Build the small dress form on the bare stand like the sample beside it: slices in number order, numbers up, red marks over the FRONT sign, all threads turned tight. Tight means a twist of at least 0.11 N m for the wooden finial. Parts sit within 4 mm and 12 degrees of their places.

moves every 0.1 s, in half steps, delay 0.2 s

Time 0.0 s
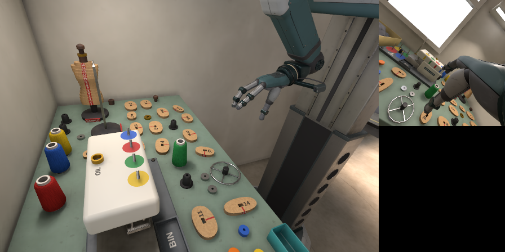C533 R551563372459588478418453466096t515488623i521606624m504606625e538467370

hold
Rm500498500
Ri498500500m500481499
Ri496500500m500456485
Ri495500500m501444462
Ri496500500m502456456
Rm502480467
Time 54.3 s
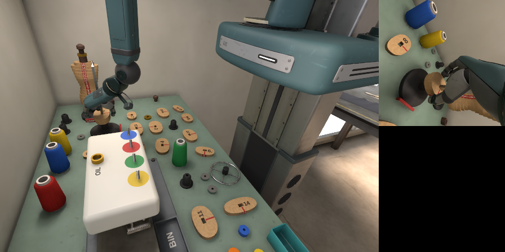C533 R425594406486589544404499472045t515505625i515588625m506543574e468458392

R568486502449562488500
R565490509449568486500
R561492519451572482500
R556494527455574480500
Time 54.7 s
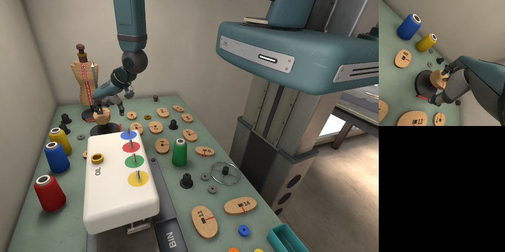C533 R437589403501598520400501503045t515505625i515588625m506543574e472449393

R551494534460576479500
R549494540464576477500
R544494546466576475500
R546494546468576473500
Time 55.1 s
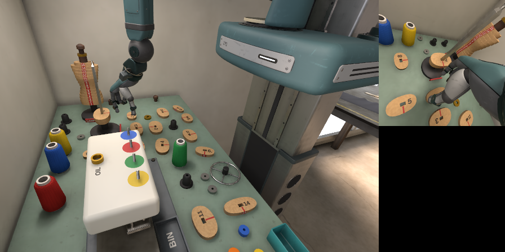C533 R449588406515597482417522551045t515505625i515588625m506543574e477443400

R546496546470578471500
R546496546472578472500
R549498540476578470500
R549498534478574470500
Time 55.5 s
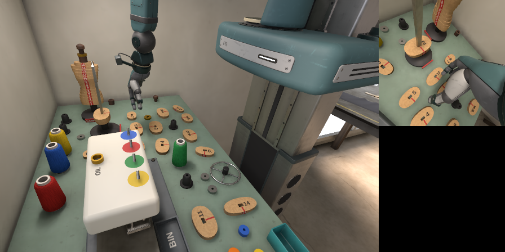C533 R459586413513586451461549578045t515505625i515588625m506543574e483441408

R542500526484564473500
R531500515490548479500
R516500505493526487500
hold
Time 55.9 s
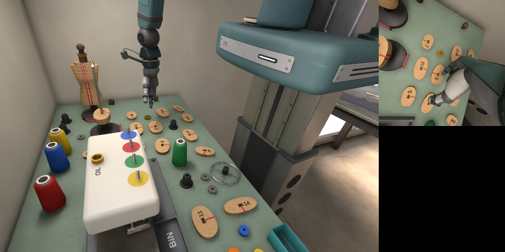C533 R468585420499576435515564575045t515505625i515588625m506543574e488442417

R498500498
R498500498500500500500
hold
hold
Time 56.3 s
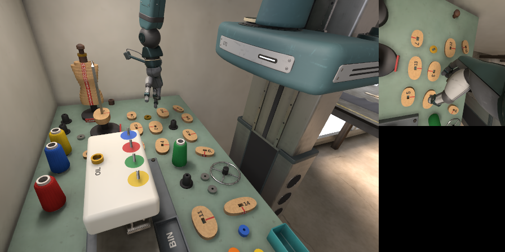C533 R470585421495575434527565571045t515505625i515588625m506543574e489443418

B500500501
B500500510
B500500527
R500500498 B500500546
B500500558
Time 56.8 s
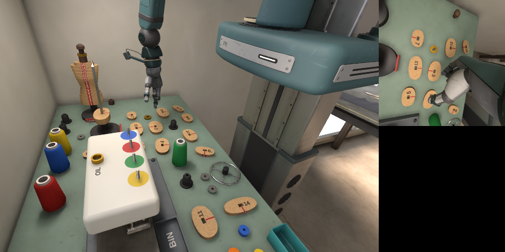C533 R470585420496575433527565571045t515505625i515588625m506543574e488443417

B500500562
R500500498 B500500558
B500500546
B500500528
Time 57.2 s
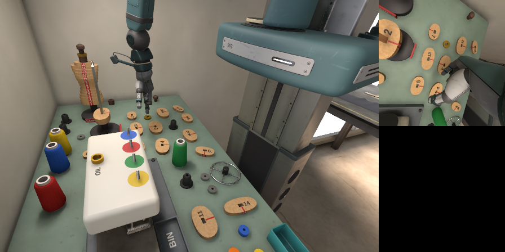C533 R464585406506575434516565574045t515505625i515588625m506543574e483443406

R500500502 B498500512
R500500504 B491500512
B480500526
B469499544
